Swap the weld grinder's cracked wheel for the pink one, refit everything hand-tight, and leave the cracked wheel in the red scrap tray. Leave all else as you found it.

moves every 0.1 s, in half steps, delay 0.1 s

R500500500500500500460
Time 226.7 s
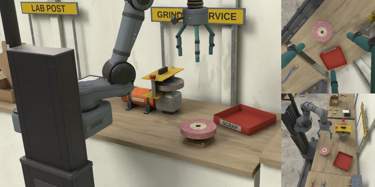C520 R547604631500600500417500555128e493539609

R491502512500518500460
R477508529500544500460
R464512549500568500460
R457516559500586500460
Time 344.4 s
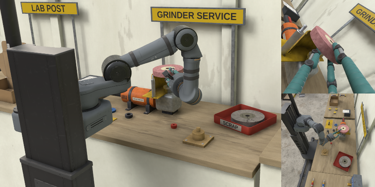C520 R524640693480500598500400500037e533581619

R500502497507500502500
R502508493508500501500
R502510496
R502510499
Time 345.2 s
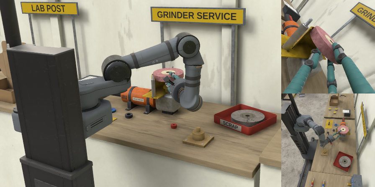C520 R524646693480497598501400498037e536588620

R499516498
R500512497
R500508497
R500506497
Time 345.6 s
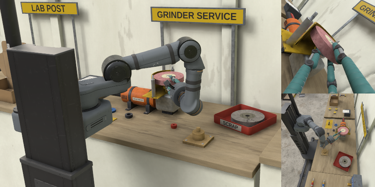C520 R524650693480497598501400498037e537592620

R500502497
hold
hold
R500504497
R500514497
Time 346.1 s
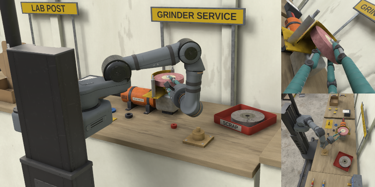C520 R524651693480498598501400498037e537594620

R500518497
R500516497503502500500
R500512497
R500506497500500500500
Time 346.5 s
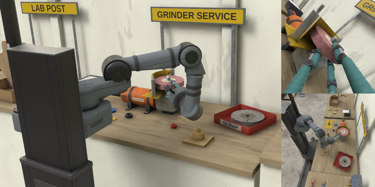C520 R524656693480498598501400498037e537598620

R500500497
R500500497
hold
hold
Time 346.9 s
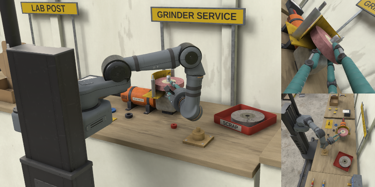C520 R524657693480499598501400499037e537599620

R500496500504500502500
hold
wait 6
R499500498500500500532
hold
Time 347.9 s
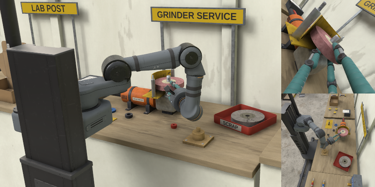C520 R524657693480498598501400499037e537599620

hold
hold
hold
hold
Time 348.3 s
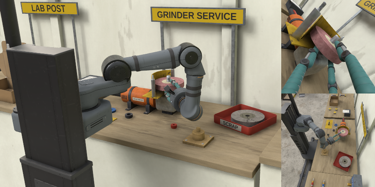C520 R525657693480499598501400499057e537598620

hold
hold
R501500494
R508502470499500498500
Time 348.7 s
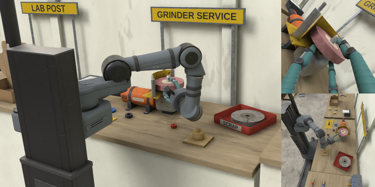C520 R524657693480498598501400499069e537599620

R511500445496502498500
R514488435493502498500
R511472445488500497500
R505448476476498495500
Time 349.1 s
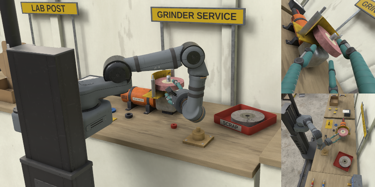C520 R527655682481502598500400502069e539596610

R497430510465498493500
R491430531462500493500
R486440542462500493500
R487454549464498492500
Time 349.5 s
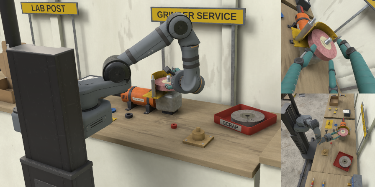C520 R526642684482528594495404527069e528567611

R485462553464498492500
R481466556462500493500
R477468557462500493500
R469474552462500493500
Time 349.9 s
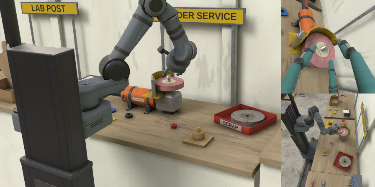C520 R523634695483554582489416553069e505547622

R461482548462502493500
R448490543462502493500
R434496538462502493500
R421506531462502493500
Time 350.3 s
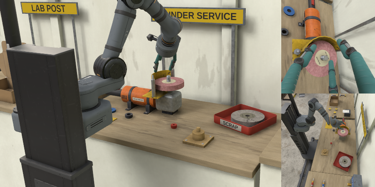C520 R513631705487576564484435574069e485539631

R409514525462502493500
R404518521462502493500
R401520520462502493500
R401522520462502493500
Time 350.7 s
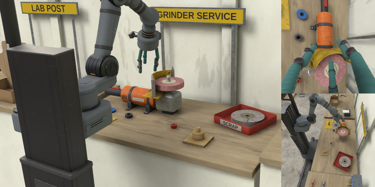C520 R493633710492591540482459589069e468537640

R400528519462500493500
R403538519465500493500
R404550518471502494500
R409562517476502495500
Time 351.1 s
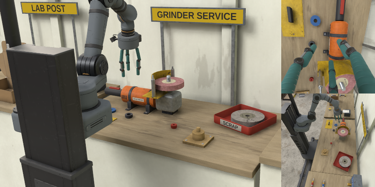C520 R475639714497598518480482596069e454540653

R416572514483500497500
R425580516489500498500
R431586514492500499500
R441592511494500499500
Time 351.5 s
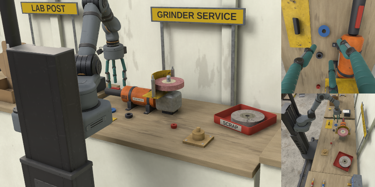C520 R456654718500600503481497598069e445547668

R452594508497500500500
R472584506
R490566503
R497536500
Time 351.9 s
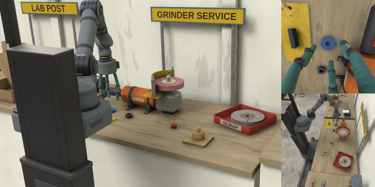C520 R446676720500600500480501598069e439556680

R500510500
R501498502500500500500
hold
hold
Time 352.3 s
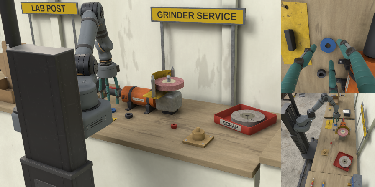C520 R445678720500600500481500598069e440559682

hold
R502502499500500500503
R500522497
R499544498
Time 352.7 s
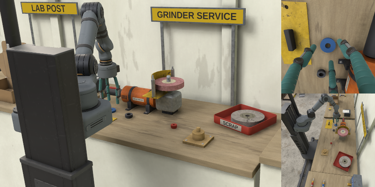C520 R446679720500600500480500598073e440559683

R500552500
R500544500
R500526500
R500508500
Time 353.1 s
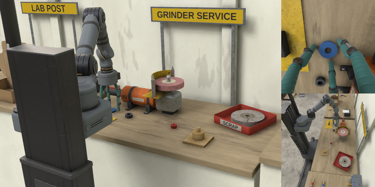C520 R446689719500600499481501598072e440565687

hold
hold
R500500500500500500476
hold
hold
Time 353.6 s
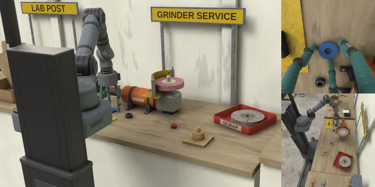C520 R446689719500600500481500598070e440566688

hold
hold
hold
hold
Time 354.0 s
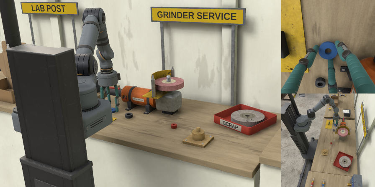C520 R446689720500600500481500598055e440566688

R500500500500500500493
R500482500500498500504
R500452500500496500500
R500422500500492500500
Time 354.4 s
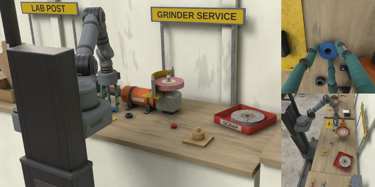C520 R446688720500600500480500598055e440565687

R499402498500484500500
R499392498500480500500
R499390498500478500500
R502390499498478501500
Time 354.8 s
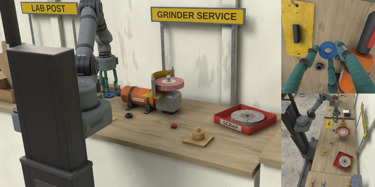C520 R445666719500600501468499595055e439553677

R506392498498478501500
R519396496498476501500
R537402493499472498500
R560416491499472498500
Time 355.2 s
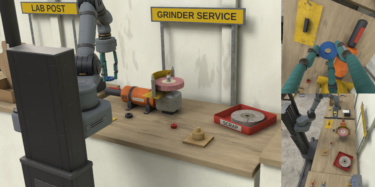C520 R448643719500600500452500588055e440545666

R579436486498472501500
R597460483498472501500
R606480482500474500500
R607492481500478500500
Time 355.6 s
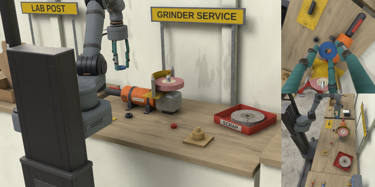C520 R463631716500600500437500577055e449542661

R607496481499478498500
R607498481499478498500
R607500481502480499500
R607500481502480499500
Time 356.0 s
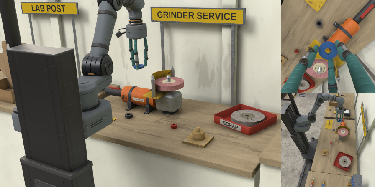C520 R489630711500600499423500564054e463544659

R609498480502478499500
R607502481499478498500
R606510482499478498500
R584524486502478499500
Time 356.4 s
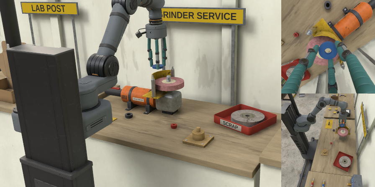C520 R510630708500600500415500553054e477549659

R550542491502480499500
R519542496500488497500
R501522502
hold
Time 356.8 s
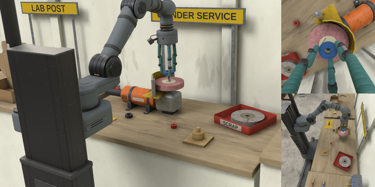C520 R522639705500600500409500541054e486554660

R500496500500500500500
hold
R500500500
R498504501
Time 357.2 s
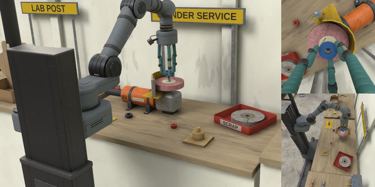C520 R522638705500600500409500540054e486554660

R499508498
R499512498
R500512500
R500512500
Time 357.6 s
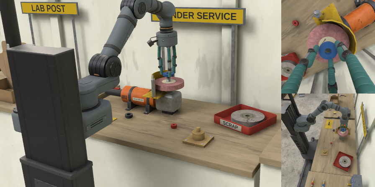C520 R522641705500600500409500541054e486554660

R500514500
R500516500
R500520500
R500522500
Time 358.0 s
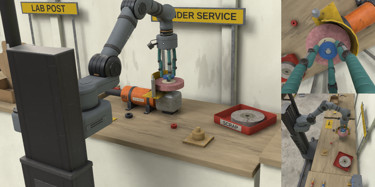C520 R522644705500600500409500540054e486554660

R500522500
R500516500
hold
hold
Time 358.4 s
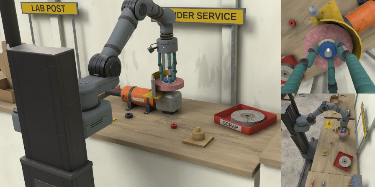C520 R522648705500600500409500541054e487556661

R500500500500500500510
hold
hold
hold
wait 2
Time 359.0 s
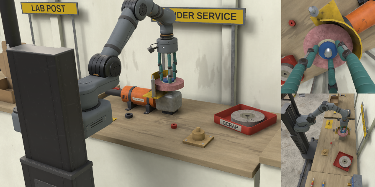C520 R522648705500600500409500541060e487556662

hold
hold
R500494500500498500500
R500468500500496500500
R497438500500490500500
